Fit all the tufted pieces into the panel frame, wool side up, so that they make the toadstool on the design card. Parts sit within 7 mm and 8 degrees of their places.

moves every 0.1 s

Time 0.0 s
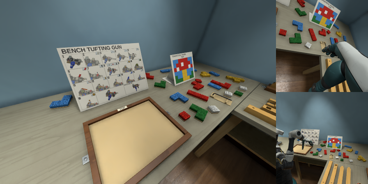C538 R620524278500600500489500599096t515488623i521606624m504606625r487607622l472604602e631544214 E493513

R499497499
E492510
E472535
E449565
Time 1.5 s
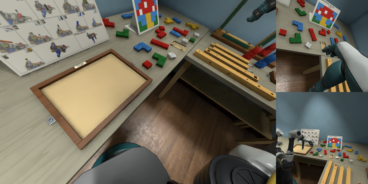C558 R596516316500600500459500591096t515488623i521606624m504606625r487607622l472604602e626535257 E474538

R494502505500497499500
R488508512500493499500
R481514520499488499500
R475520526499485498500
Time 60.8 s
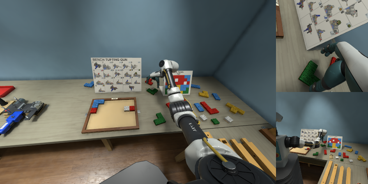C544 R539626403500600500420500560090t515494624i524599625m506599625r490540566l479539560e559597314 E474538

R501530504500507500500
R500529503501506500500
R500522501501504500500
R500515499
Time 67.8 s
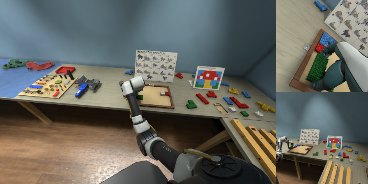C544 R504633379500600500507500600074t515502625i523591626m507591625r489542556l478542551e520623287 E474538

R500514499
R500512499
R500510499
R500507499
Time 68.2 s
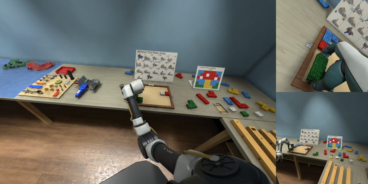C544 R504639379500600500507500600074t515502625i523591626m507591625r489542556l478542551e521624285 E474538

R500507499
R500507498
R498506497
R497505497
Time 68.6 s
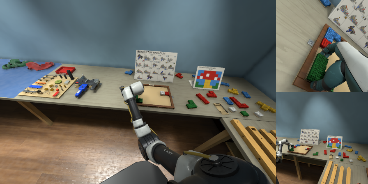C544 R503643378500600500507500600074t515502625i523591626m507591625r489542556l478542551e522625284 E474538

R497503498
R499501498t500512500i500495500m499494500
Rt500504500i500498500m500498500
Rt500499500i500501500m500501500
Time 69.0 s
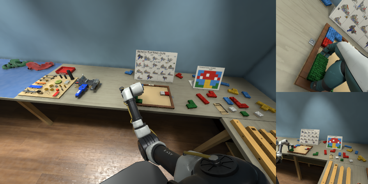C544 R503644378500600500507500600075t515501624i523591625m506591625r489542556l478542551e522626283 E474538

R499499499t500497500i500503500m500503500
Rt500496500i500505500m500505500
hold
R500499499t500497500
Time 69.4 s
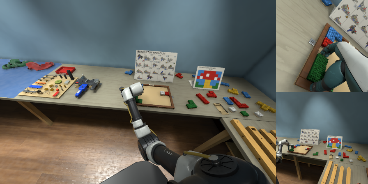C544 R503644378500600500507500600085t515497625i523597625m506596625r489542556l478542551e522626283 E474538

hold
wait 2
R500492498
R500485499t500505500i500494500m500494500r501498510l501497509
R500477505501501500500t500511500i500488500m500488500
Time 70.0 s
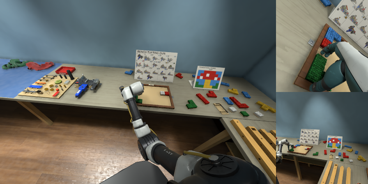C544 R503641378500600500507500600083t515497625i523595625m506595625r490542558l478541553e521625284 E474538

R501473512500503500500t500511500i500488500m500488500
R504479522500506500500t500510500i500489500m500488500
R507486532500508500500t500509500i500495500m500495500
R508494536500508500500t500503500i500496500m500496500
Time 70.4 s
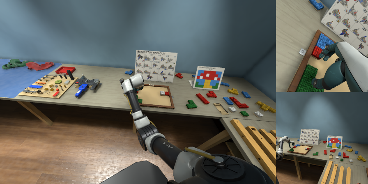C544 R505633388500600500515500599055t515511625i523581625m506581625r490540566l479539560e521618294 E474538

R507498533501508500500t500503500
R505500524501506500500t500500499i500499500m500499500
R503500515501504500500t500506499i500497499m500497499r500500499l500500499
R501499506501502500500t500502500i500499500m500499500r499500500l500501500
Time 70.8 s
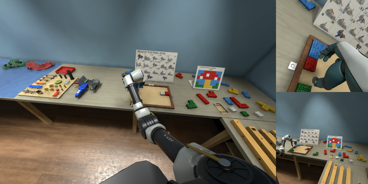C544 R507634399500600500523500597050t515514624i523579625m506579625r490541566l479539559e521611301 E474538

Rt500507500i500496500m500496500r500500499l500500499
Rt500499500i500501500m500501500r500500501l500500501
hold
Rm500502500
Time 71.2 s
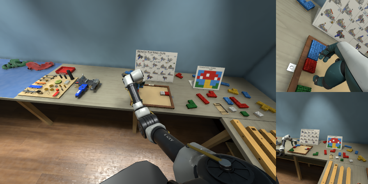C544 R507634400500600500524500597047t515516624i523578625m506578625r490540566l479539560e521611302 E474538

hold
R499498499
hold
R499498499
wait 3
B502497495
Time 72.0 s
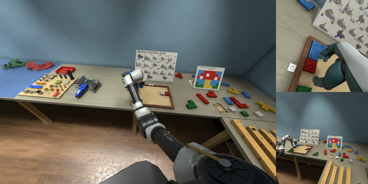C544 R507634400500600500524500597049t515515624i523579625m506579625r490541566l478539560e520611302 E474538

B504492487
B507487477
B510482468
R501499500 B513477460
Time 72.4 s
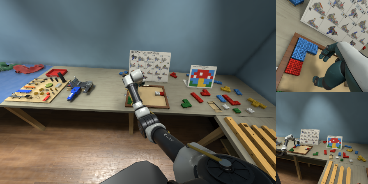C544 R508634400500600501524499597049t515515624i523579625m506579625r490541566l479539560e521611303 E474538

B516472452
B518467444
B519464438
B520461433
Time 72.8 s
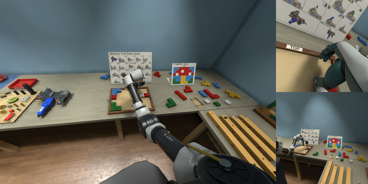C544 R508634400500600500524500597049t515515624i523579625m506579625r490541566l479539560e521611302 E474538

B522457427
B522456424
B523454421
B524453419
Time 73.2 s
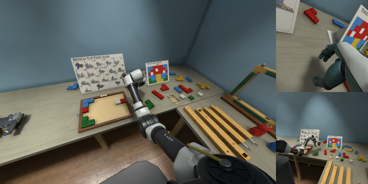C544 R508634400500600500524500597049t515515624i523579625m506579625r490541566l479539560e521611302 E474538

B524453420
B523454422
B522455424
B522457426
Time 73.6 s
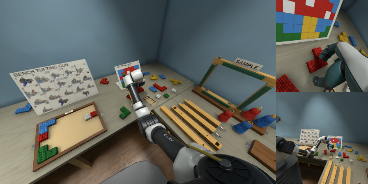C544 R507634399500600500524500597049t515515624i523579625m506579625r490541566l479539560e521611301 E474538

B521460430
B519463436
B518466442
B516470449
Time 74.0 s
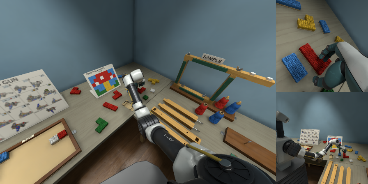C544 R507634399500600500524500597049t515515624i523579625m506579625r490541566l479539560e520611301 E474538

B514475456
B511480465
B508485473
B505491483
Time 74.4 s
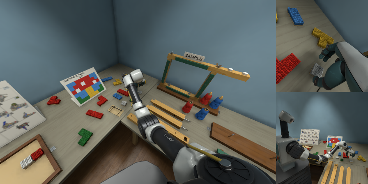C544 R507634399500600500524500597049t515515624i523579625m506579625r490541566l479539560e520611301 E474538

B503496493
hold
hold
hold
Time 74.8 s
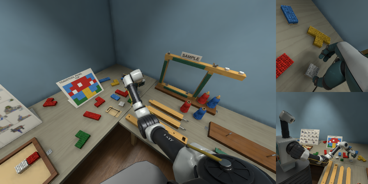C544 R507634399500600500524500597049t515515624i523579625m506579625r490541566l479539560e520611302 E474538

hold
R501504499
R502510498500501500500
R502516498500502500500
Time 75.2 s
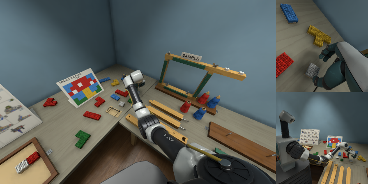C544 R507636399500600500525500597049t515515624i523579625m506579625r490541566l479539560e521612301 E474538

R503517498
R502514498
R500510499
R499510499
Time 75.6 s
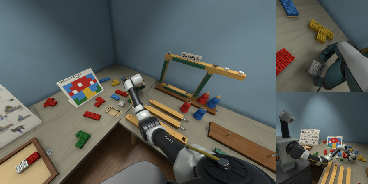C544 R508643399500600500526500597049t515515624i523579625m506579625r490541566l479539560e522613300 E474538

R499509498t500505500i500496500m500495500
R500506498
R500502499t500505500i500496500
Rt500504500i500496500m500496500
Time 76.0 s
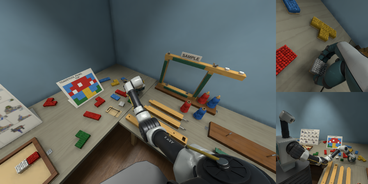C544 R508647399500600500526500597040t515519624i523575625m506574625r490541566l479539560e522614299 E474538

Ri500496500m500496500
R500498499t499503500i500496500m500496500
R500497499t499499500i500499500m500501500
R499491499t500505499i500499500m500498499r500500499l500500499
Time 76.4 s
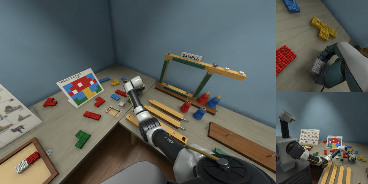C544 R508647399500600500526500597037t515520624i523572625m506572625r490541566l479539560e522614299 E474538

R499482499t501512498i500497499m500495498r500500497l501500497
R498473498500498500500t502517497i499494499m500493498
R496468497500496500500t501515497m500493498r500500497l501501497
R494473496500491500500i499492499m500491498r500500497l501500497
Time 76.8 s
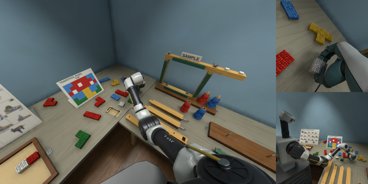C544 R508637399500600500523500597034t515523624i523572625m506572625r490540563l479539557e521612300 E474538

R491482496500488500500t501514497r500500497l500500498
R492490496500489500500r500500497l500500498
R494494497500492500500r500500497l500500498
hold
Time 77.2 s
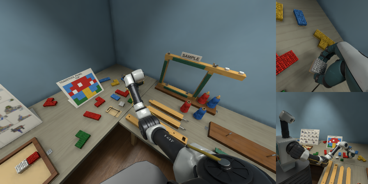C544 R505633398500600500508500600034t515522624i523571625m507571625r490540560l479539554e522612301 E474538

Rr500501497l500501498
hold
hold
Rm499492498r499501499l500501499 B499501502
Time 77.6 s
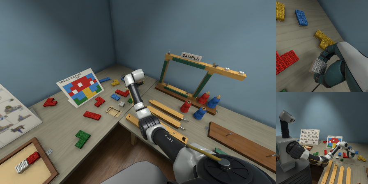C544 R504633398500600500507500600034t515522624i523571625m507571625r491541557l479540552e522612301 E474538

B497504508
R499497498 B495509518
Rr500501499l500501499 B492513528
B489517536
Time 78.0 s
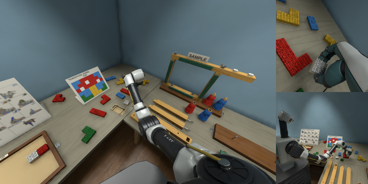C544 R504632397500600500507500600034t515522624i523571625m506571625r490542556l478542551e523612301 E474538

B486522544
B483525552
B480528559
B479530564
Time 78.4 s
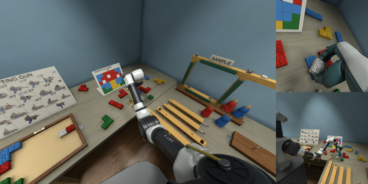C544 R504632397500600500507500600034t515522624i523571625m506571625r490543556l478542550e525612302 E474538

B477532569
B475534575
B474536578
B474537579
